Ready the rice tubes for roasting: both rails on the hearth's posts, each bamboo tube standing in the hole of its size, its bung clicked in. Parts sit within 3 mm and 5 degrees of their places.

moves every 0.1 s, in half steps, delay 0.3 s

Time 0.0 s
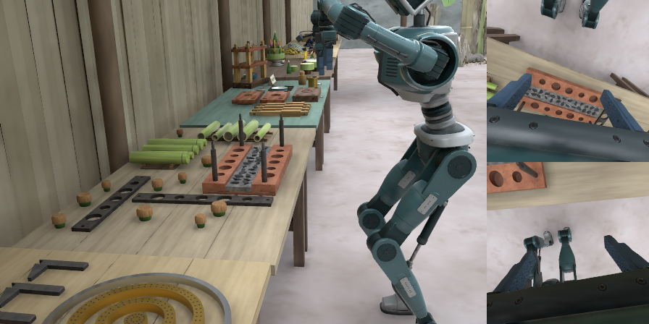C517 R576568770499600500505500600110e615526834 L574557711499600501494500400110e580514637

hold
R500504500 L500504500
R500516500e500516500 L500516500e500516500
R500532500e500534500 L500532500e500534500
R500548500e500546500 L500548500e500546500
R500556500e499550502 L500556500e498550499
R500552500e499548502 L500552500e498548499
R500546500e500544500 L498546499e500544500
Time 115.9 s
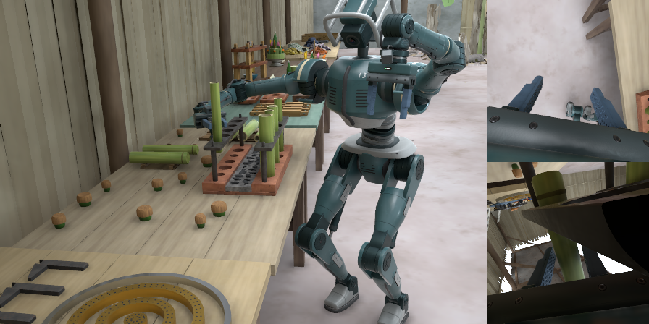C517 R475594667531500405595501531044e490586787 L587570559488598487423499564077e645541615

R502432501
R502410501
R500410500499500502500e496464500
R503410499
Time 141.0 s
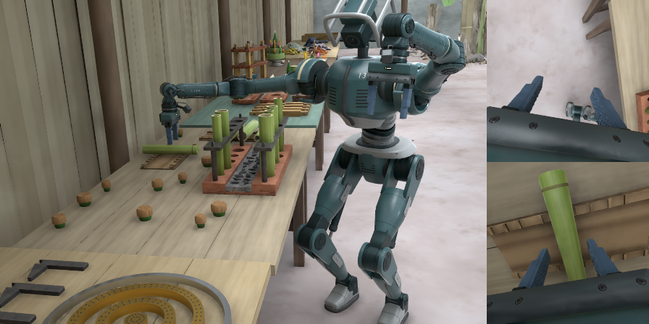C517 R420632764499600499480499402060e491583789 L587570559488598487423499564077e645540615

R503544499500502500500
R500548500
R500542500
R500532500
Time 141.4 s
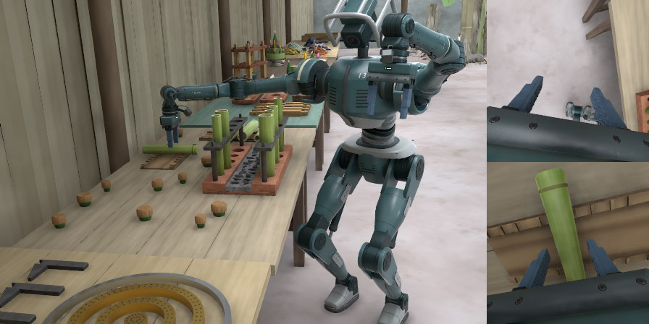C517 R420636764499600499480499402060e491584789 L587570559488598487423499564077e645540615

hold
hold
R500500500
hold
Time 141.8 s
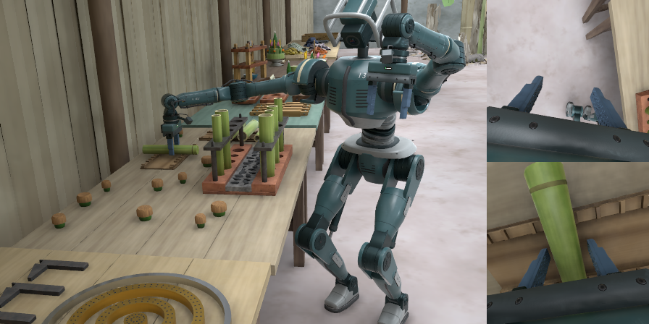C517 R420644763500600499479499402060e491587789 L587570559488598487424499564077e645540615

R499500502500500500460
R499500502500500500460
R500500500500500500460
R501500498500500500460
R500500500500500500461
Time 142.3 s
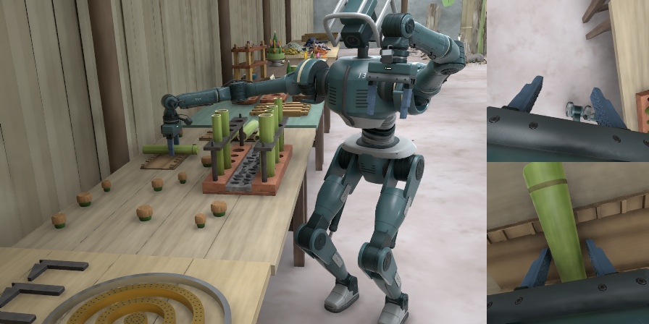C517 R420644764499600499479499402052e491587788 L587570559488598487424499564077e645540615

R500500500
R500498500
R500480500
R498460499500498500500
R495444496501488507500
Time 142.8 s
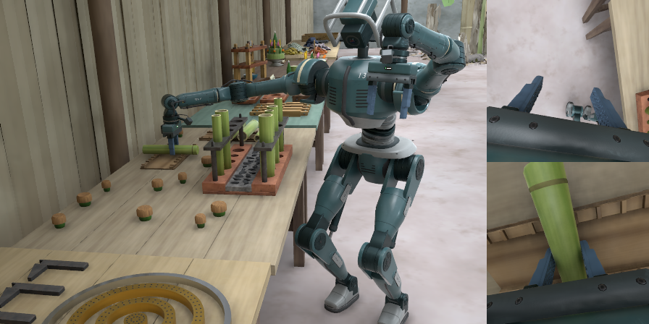C517 R420644763499600499479499402039e491587789 L587570559488598487423499564077e645540615

R494438490501478516500
R494436484501474521500
R493436481501472522500
R496438476501470522500
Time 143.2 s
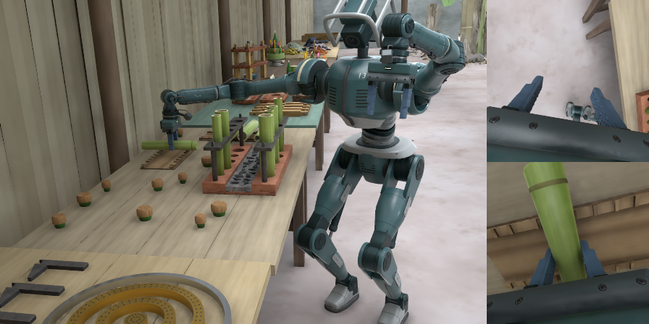C517 R420639763499600499481499402039e491585789 L587570559488598487423499564077e645540615

R498440475501470522500
R501442474498470523500
R503444475496470522500
R506448472494470522500
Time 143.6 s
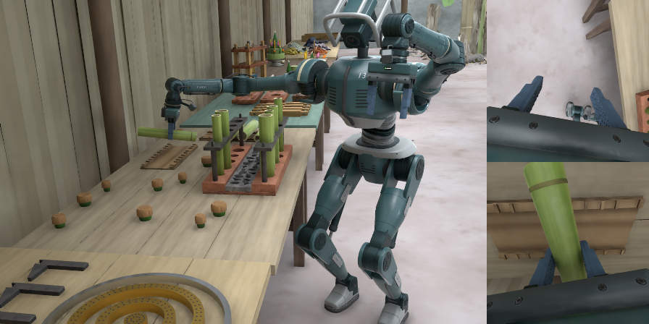C517 R418625760482598499503499400039e494581796 L587570559488598487423499564077e645540615

R508450468494470522500
R510452469492470521500
R510454469492470523500
R513456468490470522500
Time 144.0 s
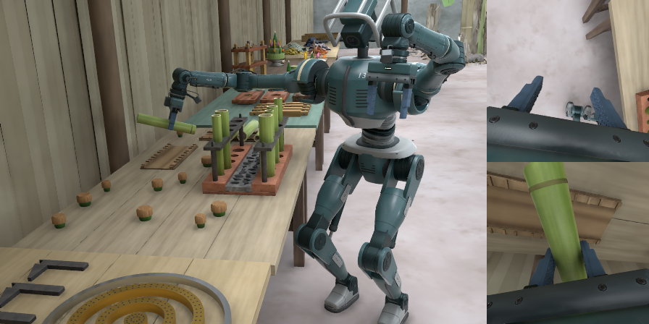C517 R419615755469595493522499402039e497578802 L587570559488598487423499564077e645540615

R516456466489470519500
R519456465487470518500
R521460465487470518500
R524462467487470518500
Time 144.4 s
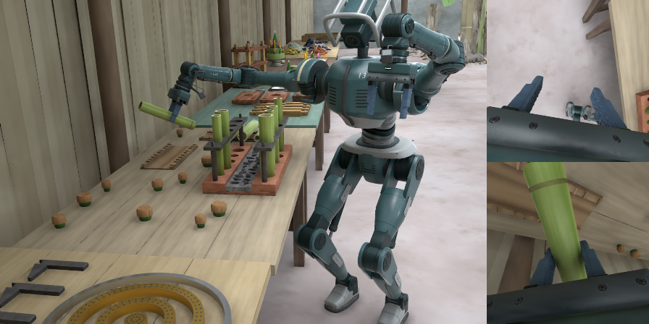C517 R421604748456587478545500411039e501574808 L587570559488598487424499564077e645540615

R525464465485470517500
R528464464483470517500
R530466465483470517500
R532466464482470516500
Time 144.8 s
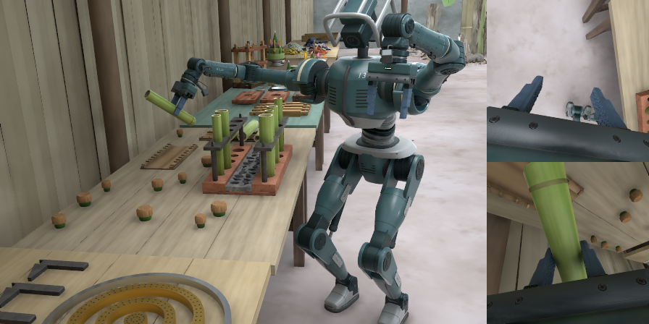C517 R426596740452578460563500423039e505571813 L587570559488598487424499564077e645540615

R534468465482468514500
R537472464481468513500
R539474465480470510500
R541474464480470510500
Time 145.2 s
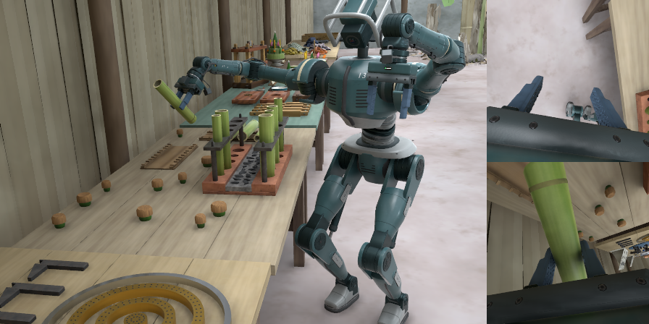C517 R432589733454567441579500438039e510568817 L587570559488598487423499564077e645540615

R543474465480470510500
R545478466478470509500
R547480467479470508500
R548480468478468505500
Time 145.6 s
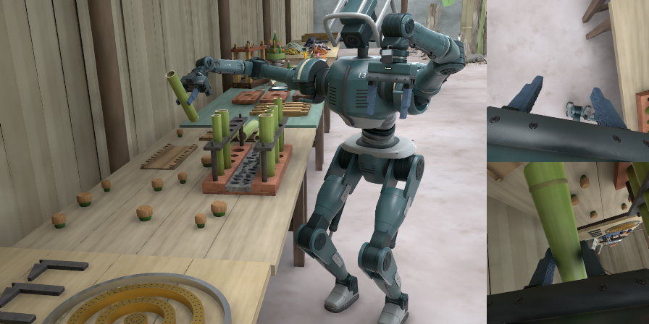C517 R440584726464554424591500458039e513567819 L587570559488598487423499564077e645540615

R551482467478468505500
R553484467477470502500
R557488469477470502500
R558490470477470502500
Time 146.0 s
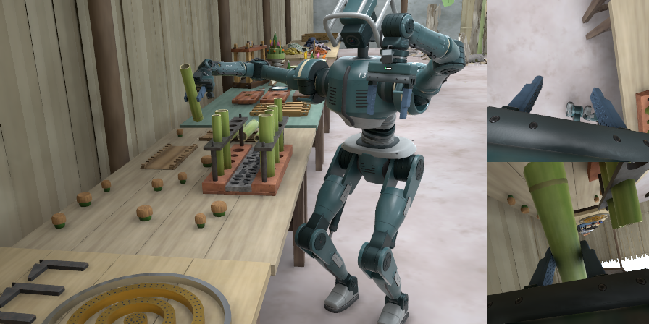C517 R450580719480539410598500478039e514569820 L587570559488598487423499564077e645540615

R561490469478468501500
R565492471477468498500
R566496473477470498500
R566500478479472497500
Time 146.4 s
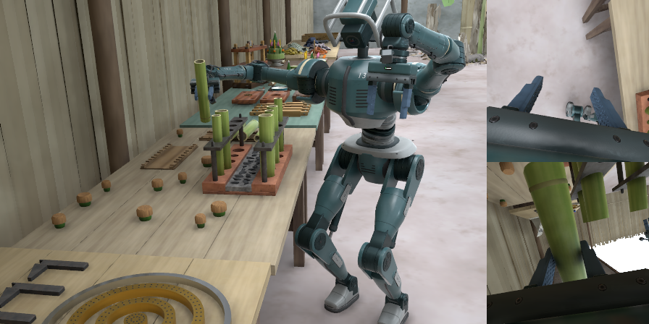C517 R461577712500523403600501500039e513571820 L587570559488598487423499564077e645540615

R562502481482474496500
R552502484485480495500
R538502489488486497500
R520502494
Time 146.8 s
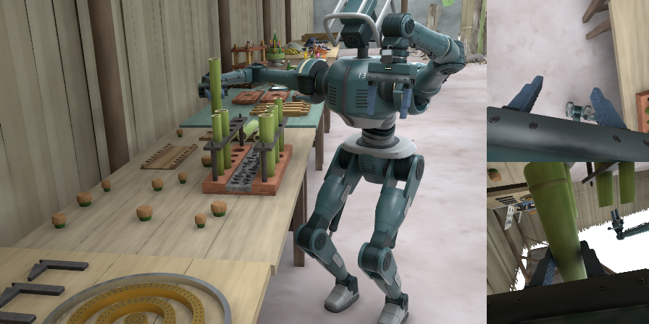C517 R474576707521508403598501521039e511573818 L587570559488598487423499564077e645540615

hold
R500500500500498500500
hold
hold
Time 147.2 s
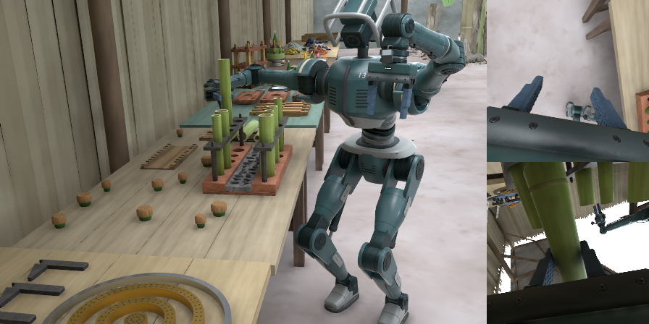C517 R483577705532499405595501532039e510574817 L587570559488598487423499564077e645540615

R501514498
R499530497
R499544497501500498500
R500550500
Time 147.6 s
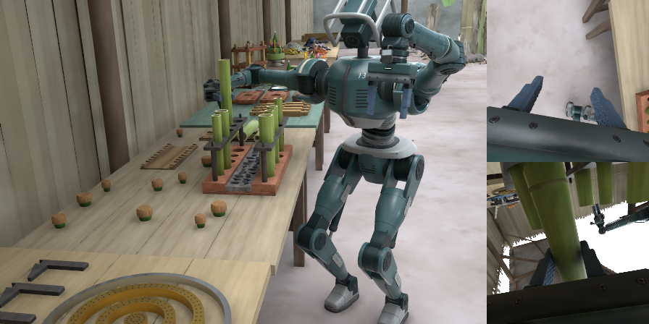C517 R483577705533499405595501533039e509574817 L587570559488598487424499564077e645540615

R500558500504500502500
R500570500
R498556499
R498532499
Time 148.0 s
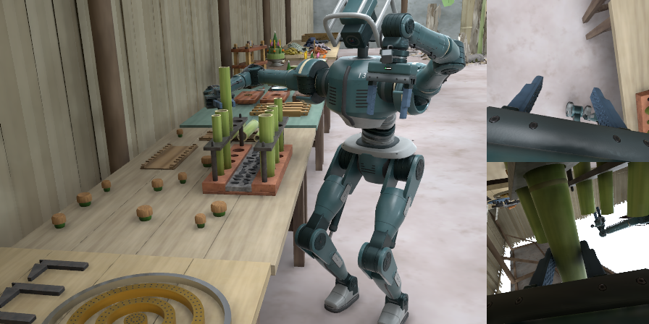C517 R483584704533499405595500533039e509574816 L587570559488598487424499564077e645540615

hold
R498512499504502500500
hold
hold
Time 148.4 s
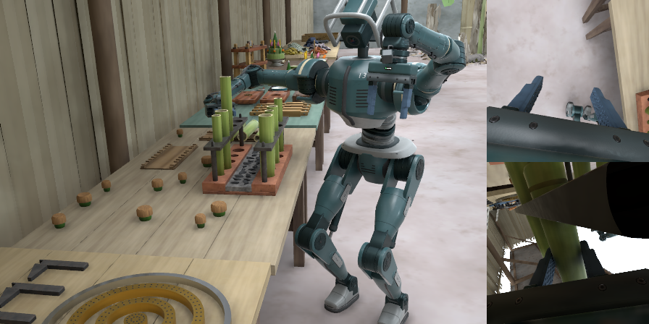C517 R483592704533500406594501533039e507574815 L587570559488598487423499564077e645540615

R499510502503500499513
hold
hold
hold
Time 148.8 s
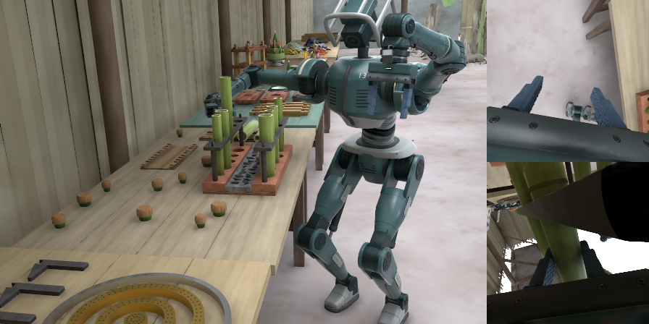C517 R483593704532500405595501532039e508574815 L587570559488598487423499564077e645540615

R500494500
R501464498
R501432498499500502500
R501414498e508500511
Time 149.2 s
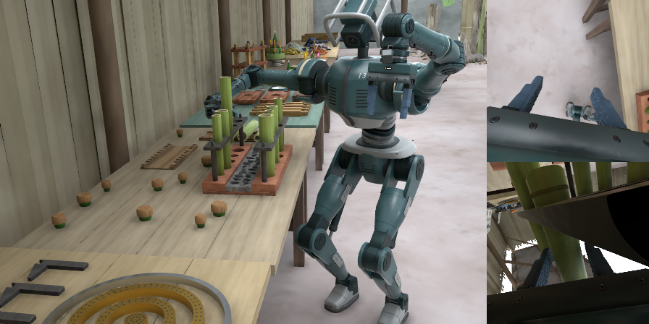C517 R482594704532501405595500532052e508574815 L587570559488598487423499564077e645540615

R500412500e506502510
R500412500e503502504
R500418500498500499500
R501450498
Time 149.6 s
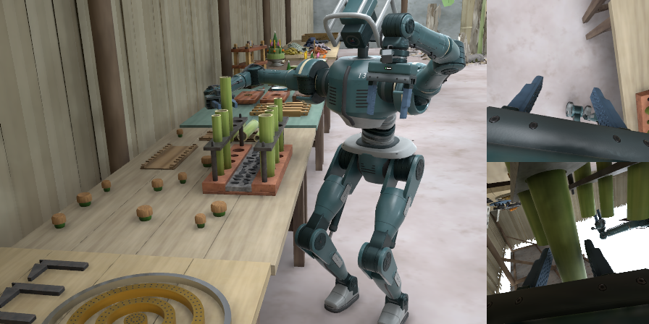C517 R483582704532501405595501532052e509574817 L587570559488598487423499564077e645541615

R500480500
R500498500
hold
hold
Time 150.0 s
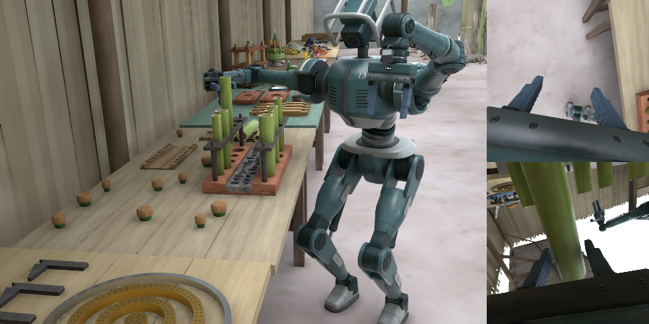C517 R483567704532501405595501532052e509574817 L587570559488598487424499564077e645540615

hold
R500502500
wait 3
R500500500500500500460
R500500500500500500460
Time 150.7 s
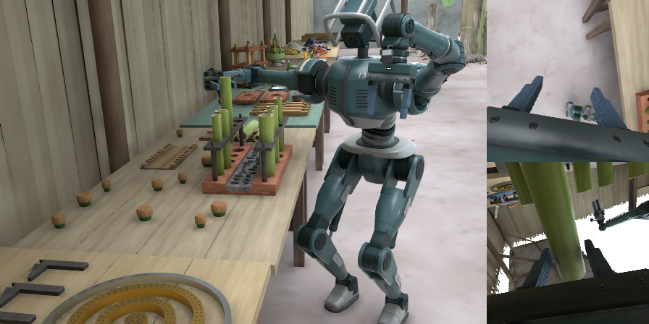C517 R483567704532501405595501532052e509574817 L587570559488598487423499564077e645540615

R500500500500500500460
R500500500500500500460
hold
hold
R498512499
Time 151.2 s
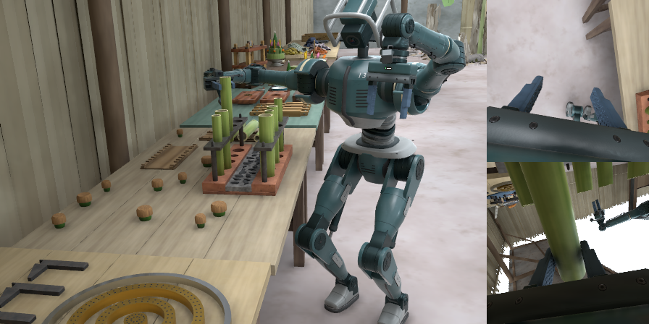C517 R483567704532501405595501532040e509574817 L587570559488598487423499564077e645540615

R497534501502500501500
R497560501504500502500
R496578500
R496584500
R497586501
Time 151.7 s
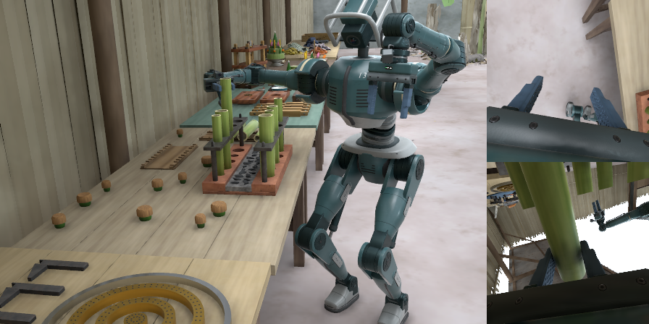C517 R483569704532500405595501532039e509574817 L587570559488598487424499564077e645540615

R497582501
R497574501
R497570501
R497570501
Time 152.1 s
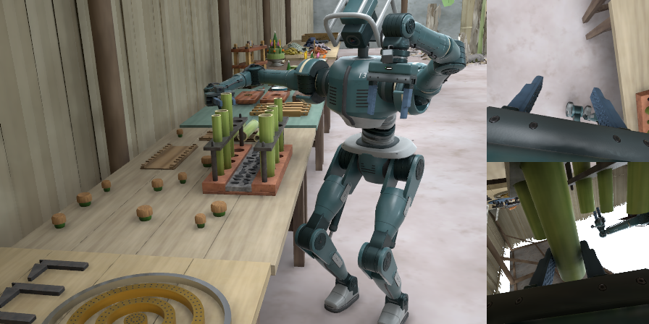C517 R483582704532500405595501532039e509574817 L587570559488598487424499564077e645540615

R497552501
R497522501
R498518499
hold
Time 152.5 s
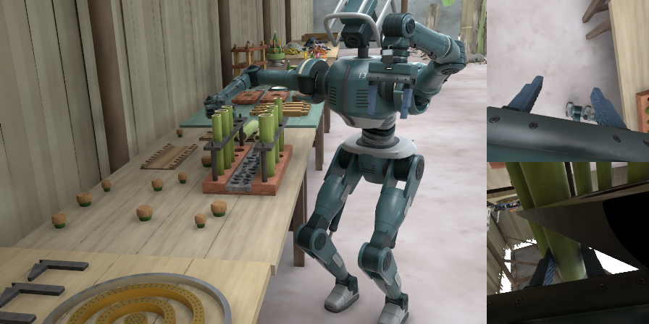C517 R483594704533500405595501533039e507575815 L587570559488598487424499564077e645540615

R498516499
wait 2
R497510501506502501519
R497504501
R498502499504500502500
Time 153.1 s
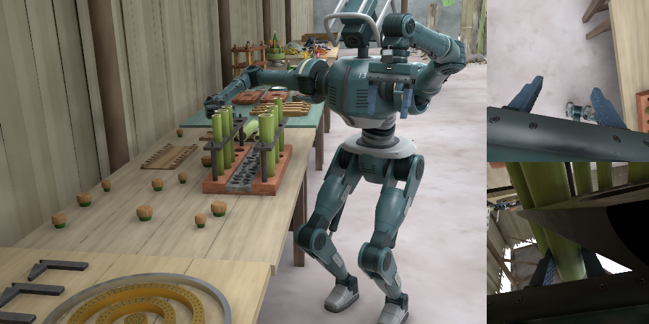C517 R483594704533500405595501533039e507575815 L587570559488598487423499564077e645540615

hold
R500498500
hold
hold
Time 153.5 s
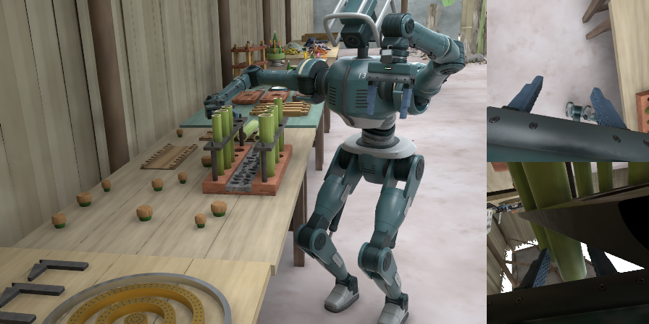C517 R482594704532502405595501532058e508575815 L587570559488598487423499564077e645540615

hold
R497486512
R493468525
R488456534505500503500
R487456536512500503500
